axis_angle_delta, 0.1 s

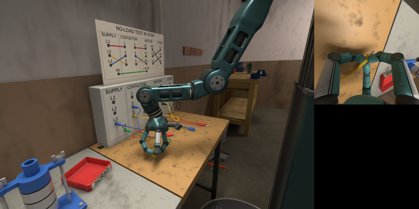R 354 266 32, -14 41 -90, 31 88 36, 10, tips 0 -14 136, 10 6 136, -13 7 136. Base. Camera 47 667 381, 56 -79 -27, -82 -57 -4

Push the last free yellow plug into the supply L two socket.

position: 3.0 0.5 1.5; rotation: 0.17 -0.47 -0.86 17.9; gripper: 0.0; thumb: 0.0 0.3 -0.2; index: 0.0 0.0 0.0; middle: 0.4 -0.5 -0.4
base: 0.0 0.0 0.0
